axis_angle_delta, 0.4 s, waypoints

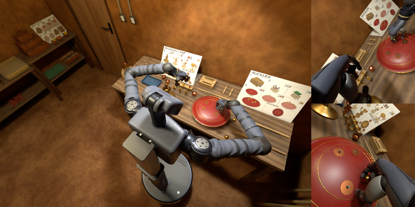R 572 -172 96, -1 1 -100, 66 75 0, 21, tips 15 20 124, 18 67 124, 6 43 75, -10 40 66, -22 39 60. L 488 131 313, 0 0 -100, -89 45 0, 29, tips 16 -17 107, 17 -77 108, 6 -44 74, -10 -40 66, -21 -39 60. Base. Camera -212 -275 1165, 41 44 -80, 60 -79 -12

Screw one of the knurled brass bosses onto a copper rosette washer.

right position: 2.0 -1.6 0.0; rotation: -0.29 -0.51 -0.81 0.6; gripper: 2.8; thumb: 0.0 0.0 0.0; index: -0.4 1.5 0.2; middle: 0.0 0.0 -0.1; ring: 0.0 0.0 0.0; little: 0.0 0.0 0.0
left position: 0.2 -0.1 -0.1; rotation: 0.30 0.95 -0.06 0.1; thumb: 0.0 0.1 0.0; index: 0.0 0.0 0.0; middle: 0.0 0.0 0.0; ring: 0.0 0.0 0.0; little: 0.0 0.0 0.0
base: 0.0 0.0 0.0
